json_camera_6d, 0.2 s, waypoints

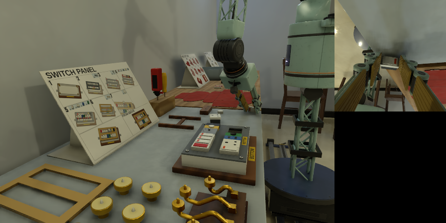R 388 -21 1023, 49 60 64, -71 -15 69, 43. Base. Camera 304, -5 -96 -26
{"arm": {"position": [0.388, -0.021, 1.023], "rotation": [-0.508, 0.786, -0.352, -0.711, -0.152, 0.687], "gripper": 0.043}, "base": [0.000, 0.000, 0.000]}

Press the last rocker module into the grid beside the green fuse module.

{"arm": {"position": [0.365, -0.052, 0.968], "rotation": [-0.536, 0.681, -0.499, -0.773, -0.158, 0.614], "gripper": 0.035}, "base": [0.000, 0.001, 0.000]}
